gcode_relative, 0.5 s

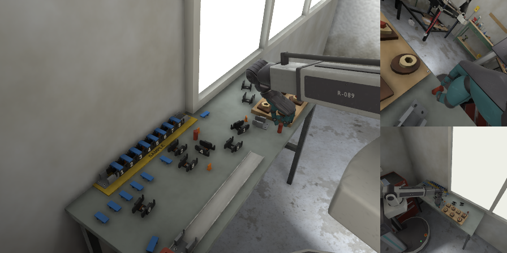R 510 -140 45, 0 1 -100, -83 -56 0, 3, tips 15 33 122, 15 65 123, 6 36 87, -9 31 78, -18 32 70. Base. Camera -45 686 761, 64 -46 -62, -59 -81 0

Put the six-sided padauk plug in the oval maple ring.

G91 G1 X-0.5 Y0.2 Z-5.5 A0.0 B0.0 C0.0 S0.0
M100 (thumb) 1.8 7.9 -4.1
M100 (index) 1.7 -7.7 -2.1
M100 (middle) 0.0 -1.4 -4.1
M100 (ring) 0.0 -1.1 -3.2
M100 (little) 0.7 -0.5 -3.0
